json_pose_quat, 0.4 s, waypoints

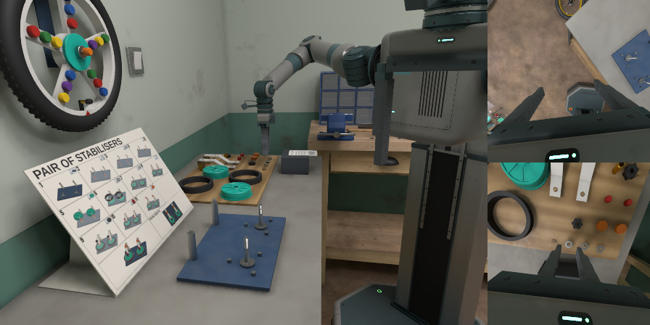R 223 -586 76, 0 0 -100, -69 -72 0, 38. L 563 299 304, 0 0 -100, 26 -97 0, 128. Base. Camera 978 519 442, -48 -83 -29, -86 51 -4
{"right": {"position": [0.223, -0.586, 0.076], "rotation": [0.002, -0.928, 0.373, 0.000], "gripper": 0.038}, "left": {"position": [0.563, 0.299, 0.304], "rotation": [0.002, -0.992, -0.130, -0.001], "gripper": 0.128}, "base": [0.000, 0.000, 0.000]}

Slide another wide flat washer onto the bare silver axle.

{"right": {"position": [0.223, -0.586, 0.028], "rotation": [0.000, -0.928, 0.373, 0.000]}}
